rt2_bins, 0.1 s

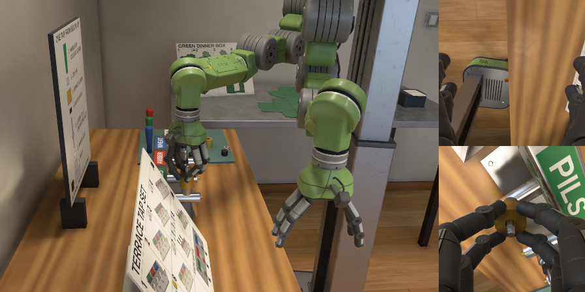R 399 303 150, 0 0 -100, 93 -37 0, 9, tips 19 -13 145, 18 13 145, -18 12 145, -18 -15 146. L 115 596 188, 0 0 -100, 99 13 0, 126, tips 18 74 147, 18 -74 147, -18 -74 147, -18 74 147. Base. Camera 278 1280 648, 4 -92 -39, -100 -6 4

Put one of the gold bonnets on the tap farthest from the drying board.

0 128 128 128 128 128 87 255 128 128 128 128 128 128 128 129 128 128 128 128 128 128 128 128 128 128 0 128 128 128 128 128 128 128 128 128 128 128 128 128 128 128
